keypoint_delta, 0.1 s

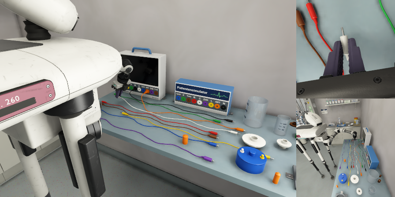R -199 481 1096, -32 91 27, 64 0 76, 10. Base. Camera 535, -1 42 91, 100 2 0

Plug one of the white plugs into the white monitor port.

R505488502516500522507500501 B500500500
